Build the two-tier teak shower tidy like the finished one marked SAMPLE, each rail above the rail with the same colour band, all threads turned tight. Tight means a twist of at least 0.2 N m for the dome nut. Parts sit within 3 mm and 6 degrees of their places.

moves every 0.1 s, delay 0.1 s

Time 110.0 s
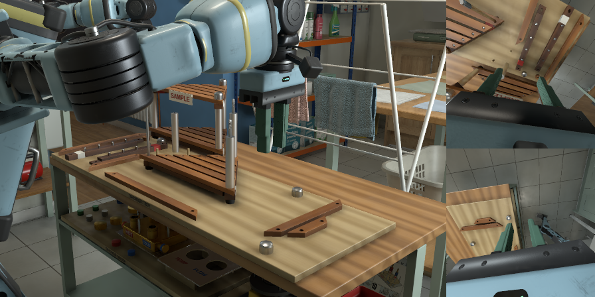C516 R520561458500600499434499425032e467522404 L443568645500600499424500566066e368521662

L540525509500507499500
L531519507501505499500
L518516504501503499500
L508513502
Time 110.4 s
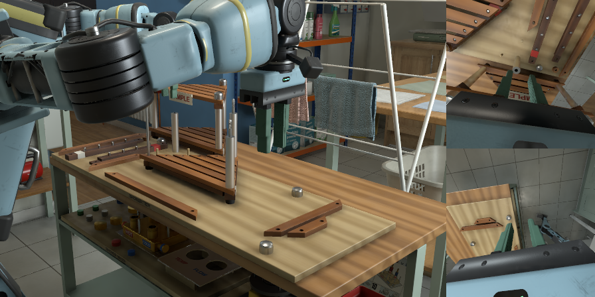C516 R521561458500600499434499425032e467522404 L460579649499600499431500573033e384523659

L502508501500501499500
hold
L500500500500500500500
hold
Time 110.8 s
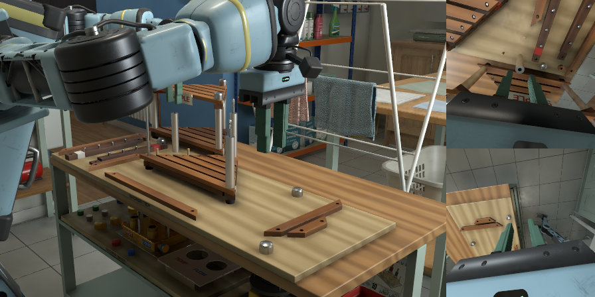C516 R520561458500600499434499425032e467522404 L462582650500600499432501574033e385524659

hold
L501512499
L501525499
L501531499
L501529500
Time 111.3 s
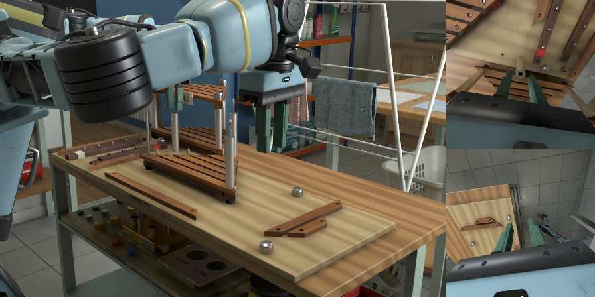C516 R520561458500600499434499425032e467522404 L462589649500600499432500574033e386527659

L500524500e501506500
L500519500
L500509500
hold
